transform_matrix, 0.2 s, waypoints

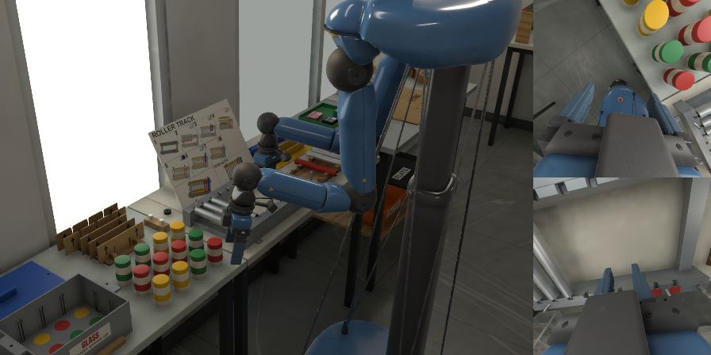R 446 -55 97, 0 1 -100, -11 -99 -1, 33. L 302 401 148, 13 11 -99, 64 -77 0, 94. Base. Camera -411 1544 1081, 42 -78 -47, -88 -48 2
right matrix: 0.994 -0.113 -0.002 0.446 -0.113 -0.994 0.009 -0.055 -0.003 -0.009 -1.000 0.097; gripper: 0.033
left matrix: 0.760 0.636 0.131 0.302 0.627 -0.771 0.107 0.401 0.169 0.000 -0.986 0.148; gripper: 0.094
base: 0.000 0.000 0.000

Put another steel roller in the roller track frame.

right matrix: 0.994 -0.113 -0.002 0.436 -0.113 -0.994 0.005 -0.116 -0.003 -0.005 -1.000 0.096
left matrix: 0.760 0.636 0.130 0.301 0.627 -0.771 0.108 0.401 0.169 0.000 -0.986 0.148
base: 0.000 0.000 0.001
